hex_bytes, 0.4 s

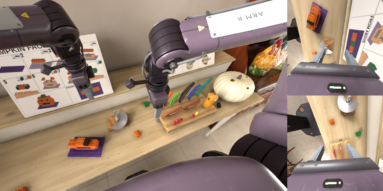R 44 385 267, 0 100 0, -23 0 97, 74. L -236 366 336, 0 100 0, -37 0 93, 65. Base. Camera 607, 0 76 65, 100 0 0

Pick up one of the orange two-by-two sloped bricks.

7FC8028018008008005317FB80280080080080069A91428B65C
